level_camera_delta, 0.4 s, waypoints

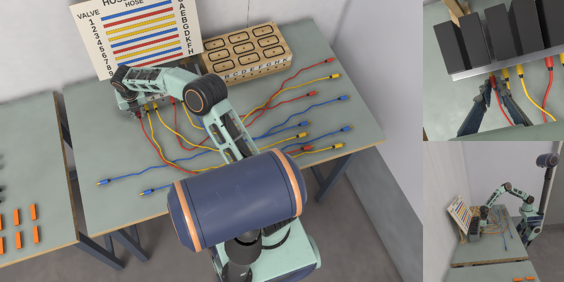R -326 1242 761, -5 99 14, 95 0 32, 14. Base. Camera 1295, -3 89 45, 100 3 0

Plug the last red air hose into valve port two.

R499497501501500500486 B500500500
